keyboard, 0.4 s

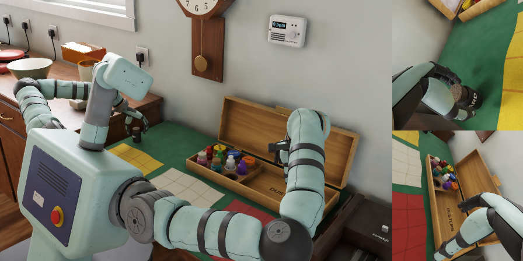R 231 530 827, 0 100 0, -5 0 100, 81, tips 13 -10 103, 18 89 104, 3 90 105. L -242 688 1362, 0 100 0, -98 0 -21, 49, tips 12 -9 104, 18 -70 105, 3 -70 105. Base. Camera 733, 0 45 89, 100 0 0

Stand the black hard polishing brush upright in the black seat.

L> f4 s1 x7 thumb 0 -6 0 index 0 6 0 middle 1 5 0
